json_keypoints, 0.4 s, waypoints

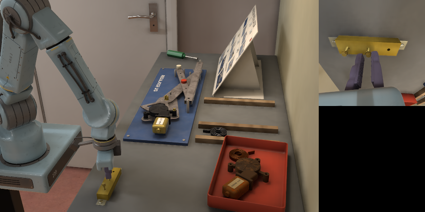R 408 -122 39, 0 0 -100, -26 96 0, 16. Base. Camera 769 -1006 727, -19 87 -46, 98 20 -4
{"arm": {"points": [407.4, -122.3, 159.4, 412.6, -139.5, 39.4, 403.2, -105.1, 39.4]}, "base": [0.0, 0.0, 0.000]}

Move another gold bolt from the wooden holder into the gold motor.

{"arm": {"points": [407.6, -124.4, 156.8, 412.9, -141.6, 36.8, 403.4, -107.2, 36.8]}}
